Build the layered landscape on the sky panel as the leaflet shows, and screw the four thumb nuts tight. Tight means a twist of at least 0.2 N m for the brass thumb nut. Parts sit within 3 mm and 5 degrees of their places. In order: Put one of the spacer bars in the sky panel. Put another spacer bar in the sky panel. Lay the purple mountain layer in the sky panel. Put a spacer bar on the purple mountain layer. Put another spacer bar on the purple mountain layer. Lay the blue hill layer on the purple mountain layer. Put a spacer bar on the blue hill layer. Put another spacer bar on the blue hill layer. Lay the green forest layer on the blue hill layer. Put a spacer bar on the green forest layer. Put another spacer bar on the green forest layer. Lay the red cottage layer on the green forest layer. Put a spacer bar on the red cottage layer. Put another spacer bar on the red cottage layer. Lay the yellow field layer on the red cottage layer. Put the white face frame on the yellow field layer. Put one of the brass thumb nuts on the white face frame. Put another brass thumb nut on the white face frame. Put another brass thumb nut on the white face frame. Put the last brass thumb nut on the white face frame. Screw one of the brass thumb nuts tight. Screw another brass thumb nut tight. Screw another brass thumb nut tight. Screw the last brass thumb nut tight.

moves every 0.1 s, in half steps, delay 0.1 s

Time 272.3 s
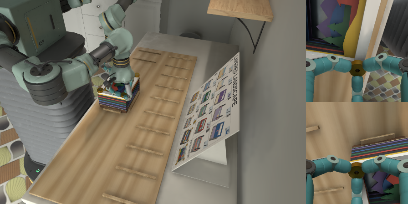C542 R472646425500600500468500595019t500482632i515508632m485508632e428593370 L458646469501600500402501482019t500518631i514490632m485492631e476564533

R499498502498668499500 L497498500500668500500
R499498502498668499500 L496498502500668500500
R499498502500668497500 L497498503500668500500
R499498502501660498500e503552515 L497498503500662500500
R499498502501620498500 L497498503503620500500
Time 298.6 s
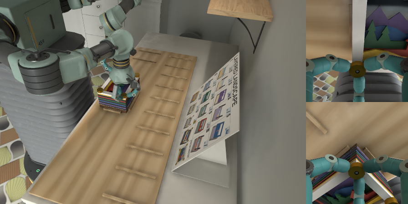C542 R472647425500600500400500495025t500478632i518510632m484513632e428582370 L458647469500600499525499403026t500522632i516488632m481493632e479573535

R497482500m497501500 L496486502i502499500
R493466502500498500500 L497470503i501500500m499499500
R475442508500484500500i501501500m498499500 L506440499500498500500i502501500m500498500
R448430517500466500500 L517414495500494500500t500500501m500497500
R415440526500444500500m499499500 L545414485500486500500
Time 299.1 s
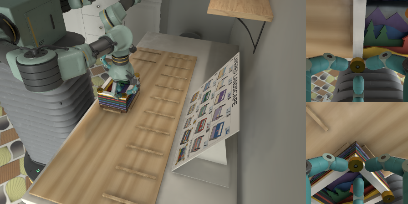C542 R469641426500600500401500489030t500476632i520511632m481513632e427578369 L459641469500600500526500403030t500524632i519488632m480490633e478569536

R385466533500426500500m499499500 L573432477500478500500
R383496534500422500500i500501500 L595470471500472500500
R395516531499430502500 L605506469500470500500
R424524521499448502500 L595532471501472498500
R449522515499466502500 L579542479501476498500
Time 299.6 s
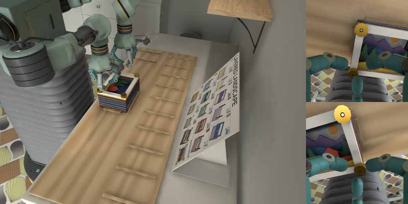C542 R450639431500600500415500447031t500476632i520512632m480512632e424574367 L475635464499600500541500409031t500523633i520488632m479489633e477566534

R470514509 L554538484501484498500
L533530491498490499500
L517518495
R496500502
hold
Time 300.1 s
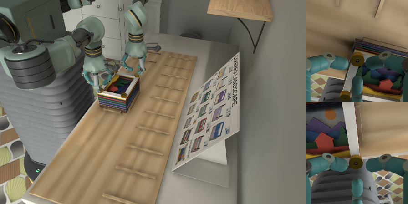C542 R446641432500600499420500441031t500476632i520512632m480512632e424575367 L483641462500600500548500412031t500523633i520488632m479489633e478571531

L499500502
hold
hold
R499512502 L497512500
R499526502 L497524500
R499532502 L497530500503498500500
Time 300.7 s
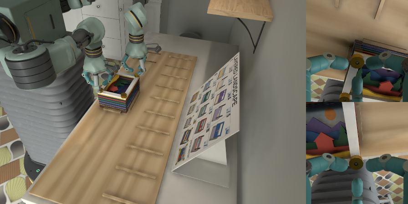C542 R446643432500600499420500441031t500476632i520512632m480512632e425576367 L483643462500600499548499412031t500523633i520488632m479489633e478572531

R499526502 L497526500
R499516502
L497506500500500500500
hold
hold
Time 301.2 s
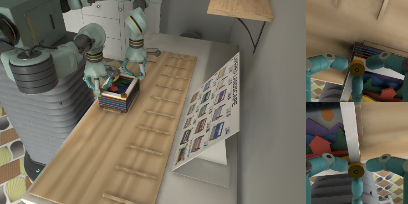C542 R446646432500600499420500441031t500476632i520512632m480512632e425579367 L483646461500600501548500413031t500523633i520488632m479489633e479574530

hold
Rt500505500i496498500m504497500 L499498502t500495500i496503500m505502500
R499498502 L499500502
Rt500504500i496498500m504497500 Lt500495500i496503500
Rt500499500i496497500m504497500 Lt500496500i496503500m504503500
Ri496497500m500499500 Lt500501500i499500500m501501500
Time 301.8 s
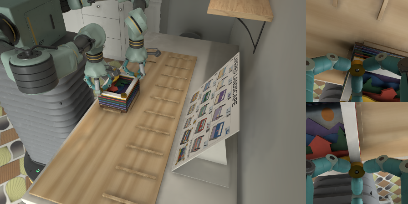C542 R446646433500600499420500441022t500480633i516509633m484509633e425579367 L483646461500600500548500413021t500518633i516491633m483490633e479574530

R497498500502502501500t500504497i495497496m506496495 L497498500500502500500t500496496i492504494m508505494
R499500502500512500500t500509495i490494492m511494492 L497500500500514500500t500490492i485509488m516509488
R499500502500526500500t500508496i491495493 L497498500500528500500t500486490i481511484m520511484
R499498502500538500500t500508496i489494492m512494492 L497498500500538500500
R499498502501544498500t500509495i487493491m513492491 L497498500500544500500
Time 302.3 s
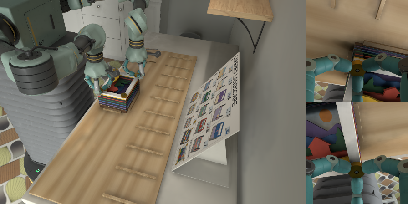C542 R446647433500600500414499449019t500481631i515508632m486509631e425580367 L483647462500600500539500408019t500517632i514491631m484492632e479574530

R499498502501546498500i485493490m513491490 L497498500500546500500m521510484
R499498502500546500500t500511493i483492488m515489488 L497498500500546500500i484513486
R499498502500546500500t500512492i481492486m516487486 L496498502500548500500
R499498502500544500500t500513491i479493485m517486485 L496498502500546500500
R499498502500538500500 L496498502500538500500
